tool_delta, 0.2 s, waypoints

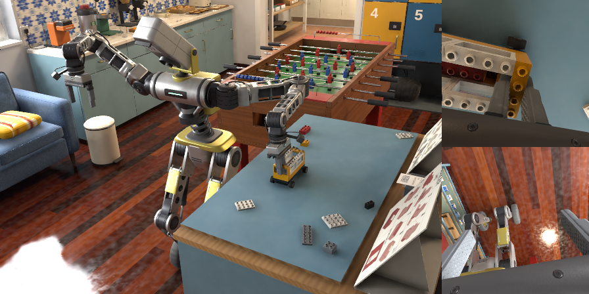R -598 602 1667, 0 100 0, -84 0 54, 110. L 186 841 1449, 9 99 -6, -54 0 -84, 15. Base. Camera 1743, -2 45 89, 100 5 0

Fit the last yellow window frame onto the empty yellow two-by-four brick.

R501498499500500500500 L499499512500500500485
